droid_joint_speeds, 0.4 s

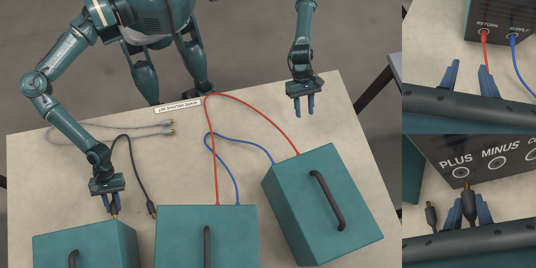R joints 83 65 -98 87 -131 45 58, 615 -449 91, 68 -19 -71, -26 -96 1, 25. L joints 86 58 -86 95 -113 54 31, 619 293 170, 66 -13 -74, -20 -98 -1, 36. Torso joints 355. Base. Camera 938 -249 1323, -33 14 -93, 44 90 -2

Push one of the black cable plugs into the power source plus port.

[-0.03, -0.06, -0.01, -0.16, 0.05, -0.11, -0.12, 1.00, 0.00, 0.00, 0.00, 0.00, 0.00, 0.00, 0.00, 0.67, 0.000, 0.000, 0.000, 0.000]
